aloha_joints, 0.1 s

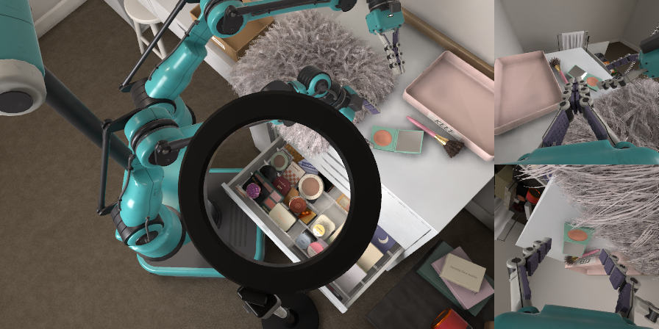R joints -34 30 120 -31 64 54, 654 101 62, 62 -14 -77, 21 98 0, 96. L joints 25 50 108 65 97 103, 720 240 138, 26 -87 -41, -89 -38 26, 0. Torso joints 30. Camera 491 -418 1185, -15 34 -93, 99 4 -14
[0.428, 0.877, 1.877, 1.141, 1.700, 1.798, 0.00, -0.594, 0.521, 2.097, -0.539, 1.115, 0.935, 0.82, 0.030]

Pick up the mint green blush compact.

[0.428, 0.877, 1.877, 1.142, 1.700, 1.798, 0.00, -0.563, 0.605, 2.141, -0.526, 1.100, 0.905, 0.76, 0.030]
